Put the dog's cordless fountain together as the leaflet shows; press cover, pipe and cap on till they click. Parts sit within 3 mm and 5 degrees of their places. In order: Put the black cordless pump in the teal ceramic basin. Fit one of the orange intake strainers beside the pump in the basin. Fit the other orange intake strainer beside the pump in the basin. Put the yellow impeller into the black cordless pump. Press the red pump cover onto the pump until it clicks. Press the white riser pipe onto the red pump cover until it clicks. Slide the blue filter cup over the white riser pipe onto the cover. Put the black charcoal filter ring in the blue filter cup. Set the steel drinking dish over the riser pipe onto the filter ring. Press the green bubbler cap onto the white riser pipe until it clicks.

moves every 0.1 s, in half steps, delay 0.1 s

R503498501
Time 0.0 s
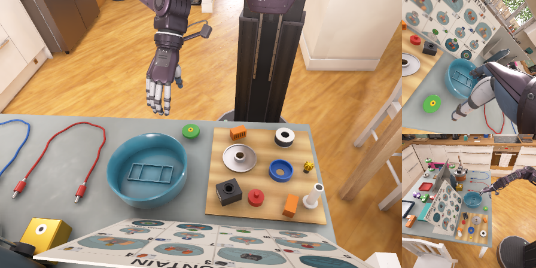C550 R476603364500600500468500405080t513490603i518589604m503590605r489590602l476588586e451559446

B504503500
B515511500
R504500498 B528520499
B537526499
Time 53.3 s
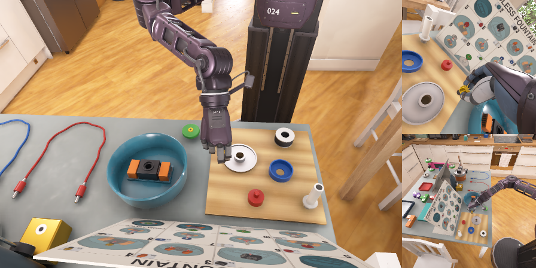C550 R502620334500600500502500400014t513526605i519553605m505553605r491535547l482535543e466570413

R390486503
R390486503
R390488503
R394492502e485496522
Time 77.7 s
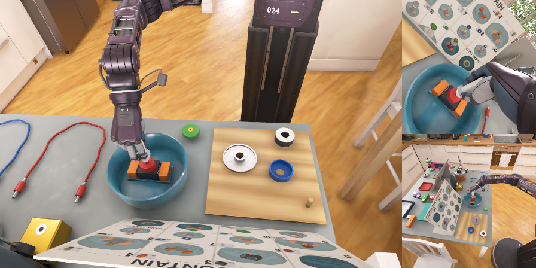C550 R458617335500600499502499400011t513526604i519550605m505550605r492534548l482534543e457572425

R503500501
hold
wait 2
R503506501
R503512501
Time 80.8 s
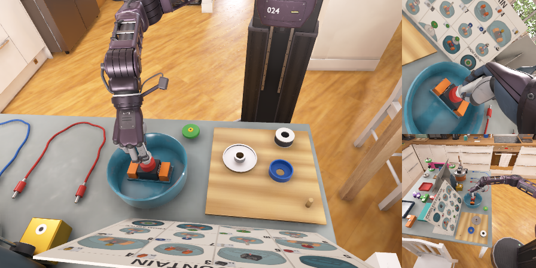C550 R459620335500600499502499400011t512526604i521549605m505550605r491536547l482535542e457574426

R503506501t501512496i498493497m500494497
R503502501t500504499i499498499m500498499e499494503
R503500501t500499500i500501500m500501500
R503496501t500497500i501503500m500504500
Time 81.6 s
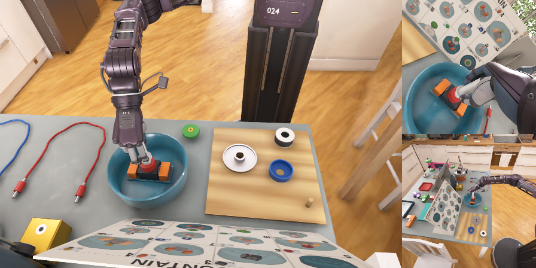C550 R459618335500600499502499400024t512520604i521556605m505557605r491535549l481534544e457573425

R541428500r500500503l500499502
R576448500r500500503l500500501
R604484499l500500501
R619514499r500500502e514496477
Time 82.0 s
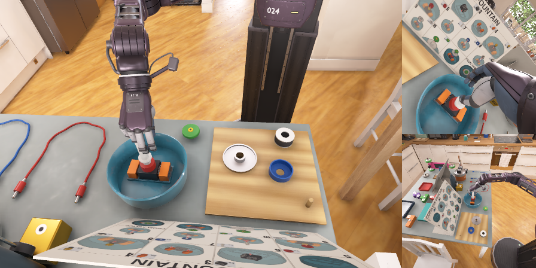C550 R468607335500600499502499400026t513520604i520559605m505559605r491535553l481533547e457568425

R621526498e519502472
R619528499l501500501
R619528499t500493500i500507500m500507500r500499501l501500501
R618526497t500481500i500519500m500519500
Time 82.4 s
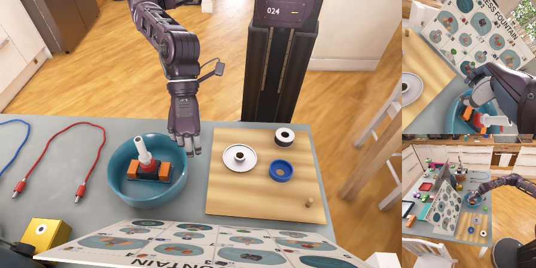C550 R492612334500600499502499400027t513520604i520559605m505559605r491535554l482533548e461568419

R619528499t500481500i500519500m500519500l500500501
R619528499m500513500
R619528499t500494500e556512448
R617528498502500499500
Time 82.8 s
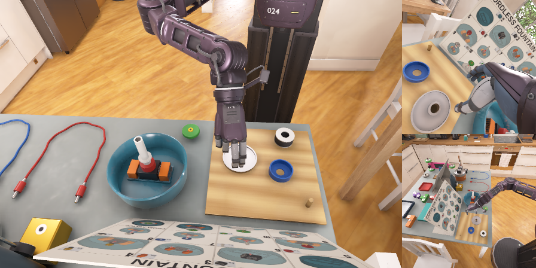C550 R515618334500600499502499400065t513501604i520579605m505579605r491534555l482533549e469572410

R617532498
R604544499
R587554500
R557554502
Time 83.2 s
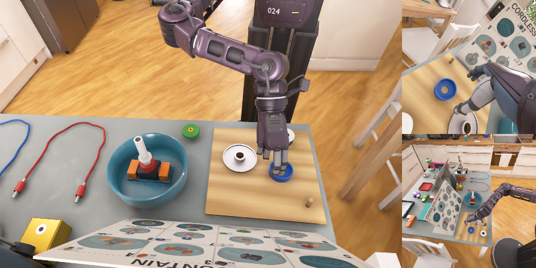C550 R536626333500600500502500400068t512499605i520579605m505580605r491534555l482533549e482576400

R529546503
R507526501
R503508501
hold
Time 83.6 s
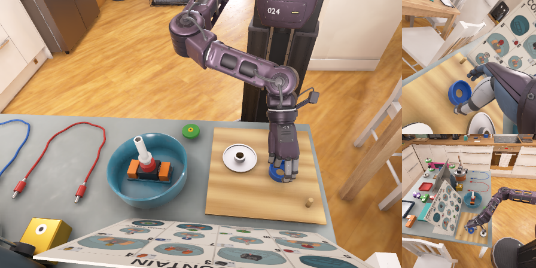C550 R542633333500600500502500400068t512499605i520579605m505580605r491534555l482533549e488582398

hold
hold
R501500502
hold
hold
hold
hold
hold
R501500502
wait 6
R503508501501498502500
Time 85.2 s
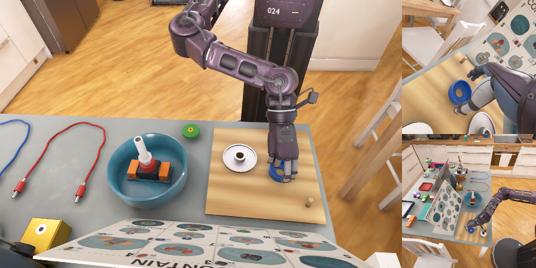C550 R542633333500600500502500400068t512499605i520579605m505580605r491534555l482533549e487582398

R503520501t500505500i500493500m500495500
R503526501
R502524499t500505500i500494500m500495500
R503514501498500501500t500505500i500494500m500495500
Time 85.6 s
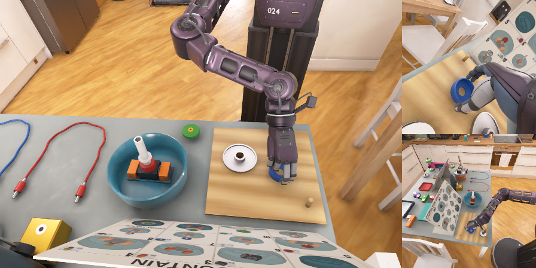C550 R542637333500600501503501400059t513503605i520573605m505575605r491534555l482533549e488584398

R503506501t500505500i500494500m500495500
Rt500499500i500499500m500495500
Rt500499500m500498500
Rt501508500i499496500m500498500
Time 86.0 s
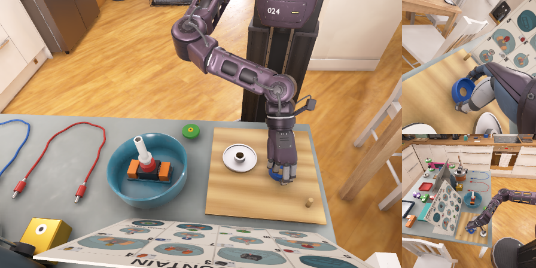C550 R542639333499600500503500400054t512503604i520571605m505571605r491534555l482533549e489585399

Rt501517499i499492500m500496499r500500498l501500498
Rt501522499i499490500m500493499
R498492501t501520498r500500497e496490500
R492480501i499488499m500491499l500500498e491482499
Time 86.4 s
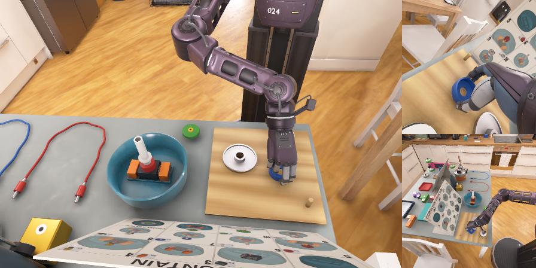C550 R542639333500600500503500400051t512506605i520570605m505571605r491534554l482533548e489585399

R475464502r500500498e476472506
R454452504m500490498r500500498l500500498
R431444506497500503500
R414444506492500506500m500491498r500500498l500501498
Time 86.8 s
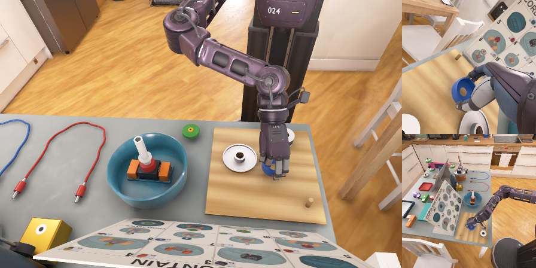C550 R537633333499600500502500400051t512506605i520570605m505570605r491533551l482533546e484580400

R404446509489500509500
R401448508489500509500t501520498i499489499r500501498l500501498
R401452508491500508500e441468549
R403452507492500506500e447468549
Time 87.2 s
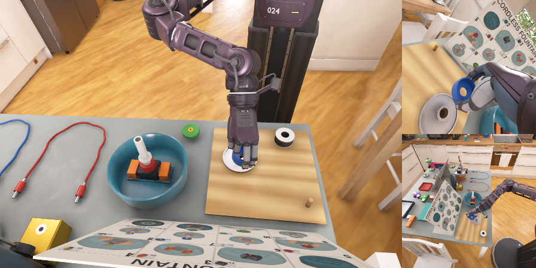C550 R516621334494600493503493400051t512506604i520570605m505570605r492534549l482535544e472575408

R403452507492500506500e450470552
R400452506492500506500r500501499e454478555
R400452506490500507500e458478555
R400452506491500508500
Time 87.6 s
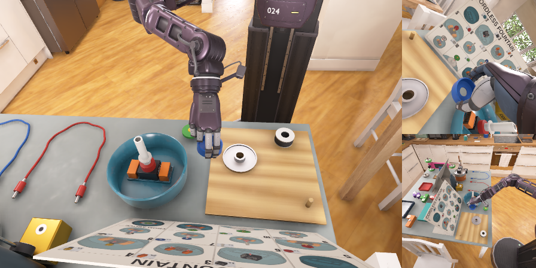C550 R495612335490599487503487401051t512506604i520570605m505570605r492535548l482535543e461569418

R403454507491502508500
R401454508491502508500
R404458509490500507500
R407464507490500507500
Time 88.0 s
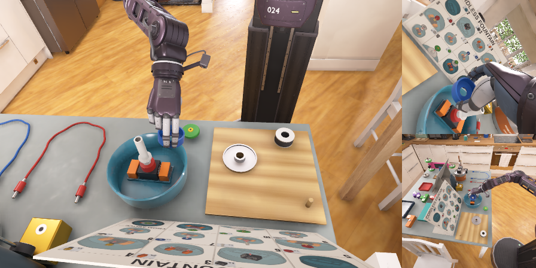C550 R475603336485597480503480402051t512506604i520570605m505570605r492535548l482535543e455566429

R424478504493500505500
R447494503
R472504501
hold
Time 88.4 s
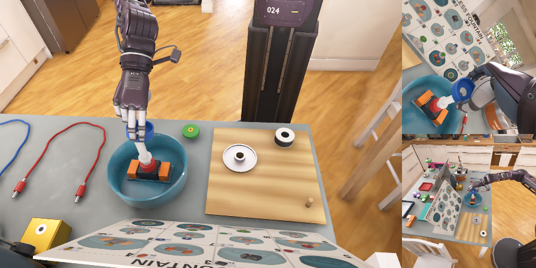C550 R461600337483596477504477403051t512506604i520570605m505570605r492535548l482535543e452565435

hold
hold
hold
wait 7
R503506503499500498500
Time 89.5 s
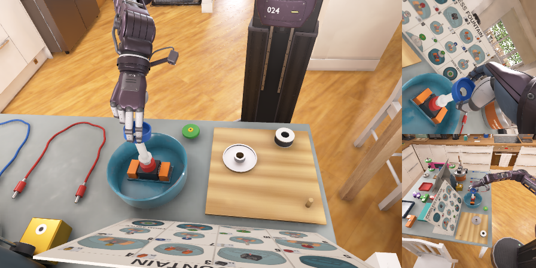C550 R460600337483596477504477403051t512506604i520570605m505570605r492535548l482535543e452565435

R503514503498498496500
R501514502
R498508496e499496498
R498502494
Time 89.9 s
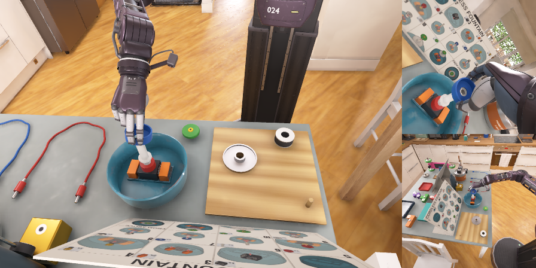C550 R460602337484596476505476403051t512506604i520570605m505570605r492535548l482535543e451566436

R499500492502500499500
R497500493513500490500
R495500493525502483500
R498502494534500477500
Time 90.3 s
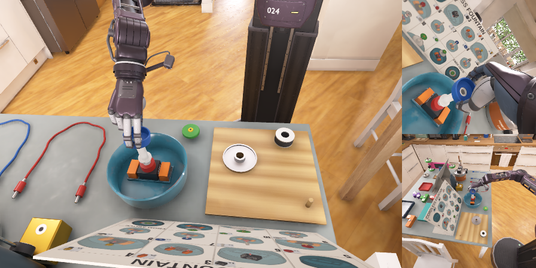C550 R459603335489598481503482402051t512506604i520570605m505570605r492535548l482535543e452565433

R500506496532500478500
R501504497522500484500m500492499r500501499
R503500501
hold
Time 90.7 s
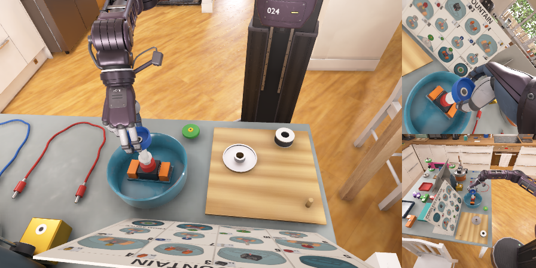C550 R459604335502600499502499400051t512506604i520570605m505570605r492536547l482535543e457564425

hold
hold
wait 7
R503512501
R503528503
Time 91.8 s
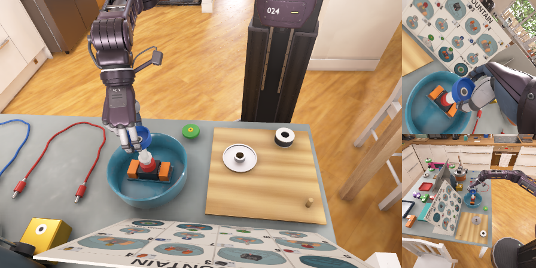C550 R459604335501600499502499400051t512506604i520570605m505570605r492536547l482535543e457563425

R503544503
R503552501
R503550501
R503546501
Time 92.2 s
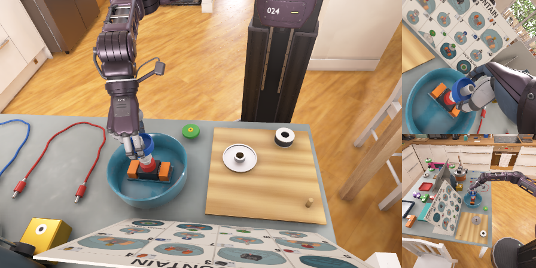C550 R459612335501600499502499400051t512506604i520570605m505570605r492536547l482535543e457567425

R503532501
R503520501t501515499i499492499m500494499
Rt500505500i500497500m500498500
R503498501t500499500i500501500m500501500
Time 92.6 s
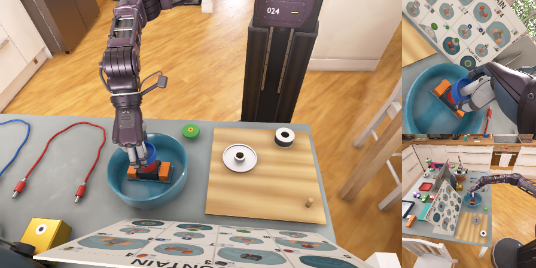C550 R459619335501600499502499400051t512506604i520570605m505570605r492536547l482535543e457571425

Rt500497500i500503500m500503500
R503496501t500495500i500505500m500505500
Rt500494500i500508500m500507500r500500503l500500502
Rt500498500i500505500m500505500r500499503l500499503
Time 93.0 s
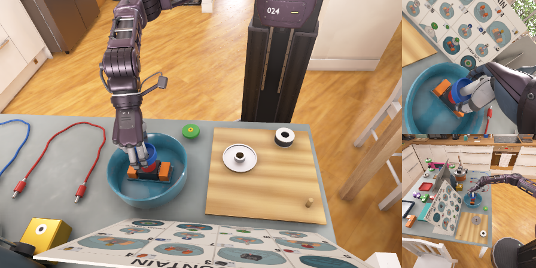C550 R459619335501600499502499400058t512502604i520573605m505573605r492536547l482535543e457571425

Rr500498506l501498505
R503490501r500499503
R503474501r500500503l500500502
R511450504r500500502l500500501e495470504
